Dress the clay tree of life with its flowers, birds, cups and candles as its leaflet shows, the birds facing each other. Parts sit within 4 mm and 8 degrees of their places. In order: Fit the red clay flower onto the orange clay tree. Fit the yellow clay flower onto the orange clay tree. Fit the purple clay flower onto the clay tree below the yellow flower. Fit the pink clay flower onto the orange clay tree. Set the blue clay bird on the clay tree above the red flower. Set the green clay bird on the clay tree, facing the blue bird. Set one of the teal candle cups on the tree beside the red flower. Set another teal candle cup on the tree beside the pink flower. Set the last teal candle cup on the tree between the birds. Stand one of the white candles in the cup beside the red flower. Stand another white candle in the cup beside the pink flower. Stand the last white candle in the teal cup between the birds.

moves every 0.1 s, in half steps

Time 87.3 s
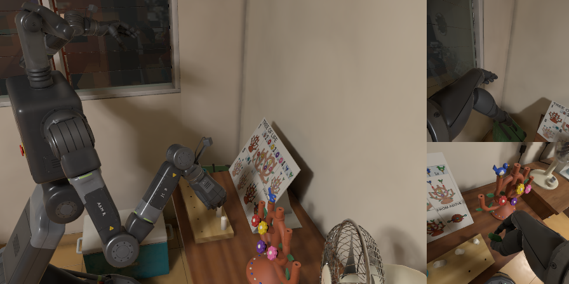C530 R503693493510589544578521441008t515529625i516559626m507545563r490543556l478541551e434697447 L417600634576565499471531409096t515512623i521394624m504394625r487393622l472396602e315623638

R543460446501462499500
R544462447501460499500
R546464449500460500500
R548462449500460500500
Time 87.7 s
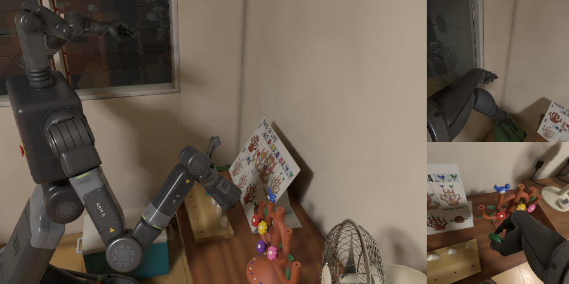C530 R511686484499589546590521461008t515529625i516559626m507545563r490543556l478541551e440691438 L417600634576565499471531409096t515512623i521394624m504394625r487393622l472396602e315623638

R548462449500460500500
R548462449500460500500
R551462449501462499500
R554462447500462500500
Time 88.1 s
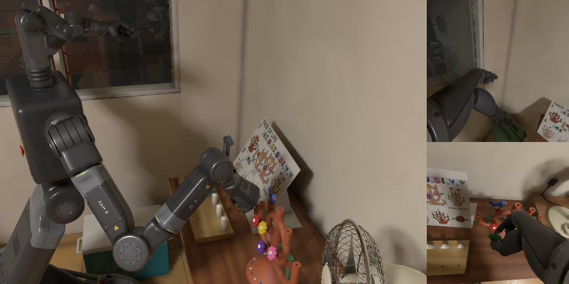C530 R521678473485589544597521490008t515529625i516559626m507545563r490543556l478541551e448682431 L417600634576565499471531409096t515512623i521394624m504394625r487393622l472396602e315623638

R557462447499462499500t502510497i501491497
R562460443499460499500
R569460439501460499500
R575460437500462500500
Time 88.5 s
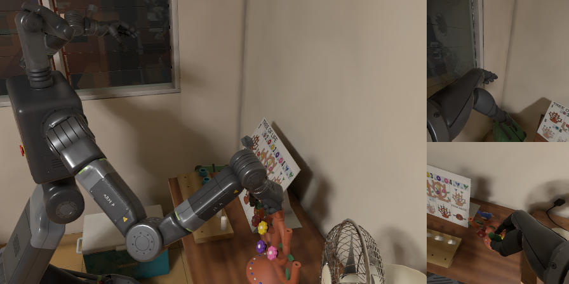C530 R534670461474589538596521517008t516529624i516559626m507545563r490543556l478541551e459669426 L417600634576565499471531410096t515512623i521394624m504394625r487393622l472396602e315623638

R582464436500466500500
R582472436499476499500
R577490442
R558508457
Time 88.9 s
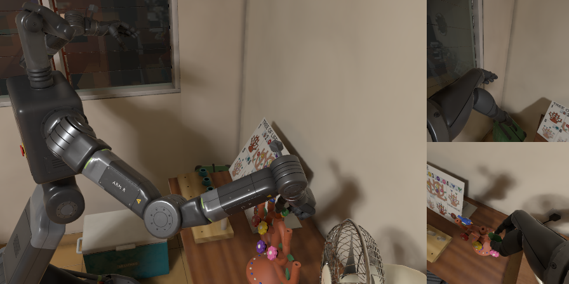C530 R549666449469589534593521531008t516529624i516559626m507545563r490543556l478541551e471652428 L417600634576565499471531410096t515512623i521394624m504394625r487393622l472396602e315623638

R533524477
R512526492
R503516500499500499500
hold
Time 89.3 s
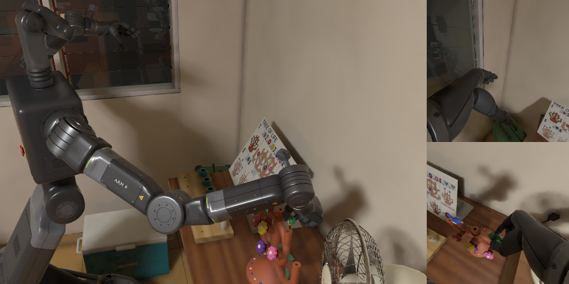C530 R552670447469589534593521531008t516529624i516559626m507545563r490543556l478541551e473650429 L417600634576566499471531410096t515512623i521394624m504394625r487393622l472396602e315623638

hold
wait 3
R497498503
hold
hold
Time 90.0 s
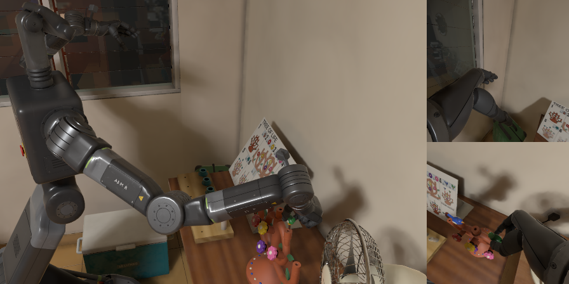C530 R552670447469589533593520531008t516529624i516559626m507545563r490543556l478541551e473650429 L417600634576566499471531410096t515512623i521394624m504394625r487393622l472396602e315623638

hold
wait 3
R503504503500500506500
R504510504499500511500
R501514504
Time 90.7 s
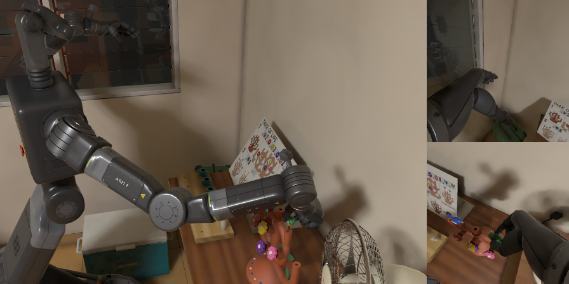C530 R552672447465588533592525531008t516529624i516559626m507545563r490543556l478541551e474649430 L417600634576565499471531410096t515512623i521394624m504394625r487393622l472396602e315623638

R500514503498500504500
hold
R500502500
hold
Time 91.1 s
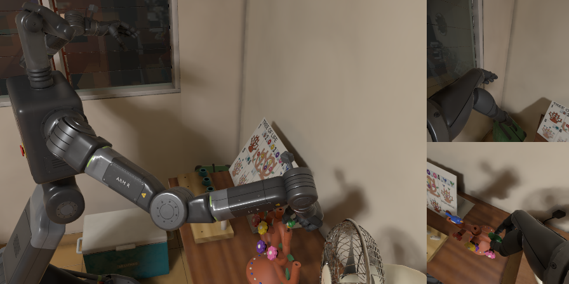C530 R552673447464588533592526531008t516529624i516559626m507545563r490543556l478541551e475649431 L417600634576565499471531410096t515512623i521394624m504394625r487393622l472396602e315623638

hold
R499498501
hold
hold
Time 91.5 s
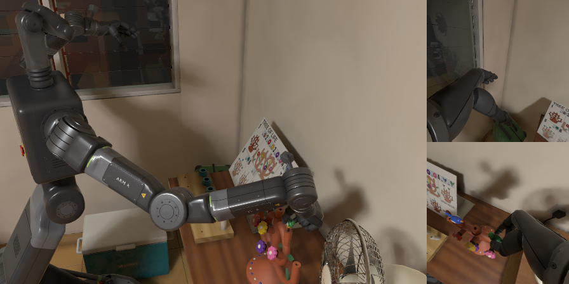C530 R552674447465588533592526531008t516529624i516559626m507545563r490543556l478541551e475649431 L417600634576566499471531410096t515512623i521394624m504394625r487393622l472396602e315623638

R500504500
R500510500t500510497
R499514501
R499514501
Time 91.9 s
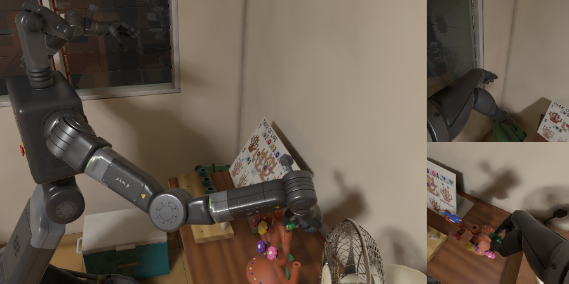C530 R552676447464588533592526531008t515529624i516559626m507545563r490543556l478541551e474650431 L417600634576566499471531410096t515512623i521394624m504394625r487393622l472396602e315623638

R499510501
R500506500
hold
hold
hold
